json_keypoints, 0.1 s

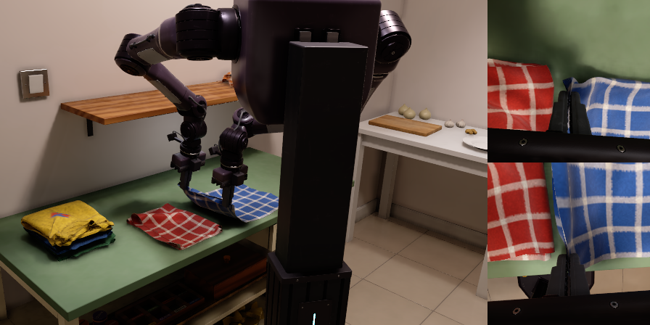R 355 87 867, 9 5 -99, 55 -84 0, 3. L 517 198 867, 17 11 -98, 54 -84 0, 3. Base. Camera -1018 405 1492, 91 -24 -33, -24 -97 4
{"right": {"points": [344.5, 80.7, 986.2, 348.4, 96.9, 866.8, 361.1, 77.4, 866.9]}, "left": {"points": [496.4, 184.5, 984.0, 523.3, 188.8, 866.5, 511.0, 207.7, 866.6]}, "base": [0.0, 0.0, 0.000]}

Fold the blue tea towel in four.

{"right": {"points": [343.1, 82.5, 986.6, 348.0, 97.1, 867.2, 359.0, 80.3, 867.2]}, "left": {"points": [495.2, 186.4, 984.3, 521.7, 191.5, 866.9, 510.7, 208.4, 866.9]}, "base": [4.8, -8.2, 0.000]}
